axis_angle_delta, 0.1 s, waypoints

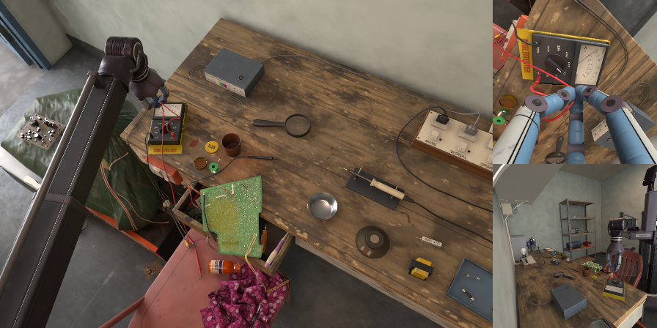R 442 935 136, 5 12 -99, 61 78 12, 0, tips 0 -7 148, 7 3 149, -4 4 148. Camera 631 169 1059, 2 47 -88, 97 -22 -10

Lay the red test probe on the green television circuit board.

position: 2.0 2.4 0.4; rotation: 0.32 0.04 -0.95 22.3; thumb: 0.0 1.1 -0.5; index: -1.3 -0.7 -0.7; middle: 1.0 -0.8 -0.7
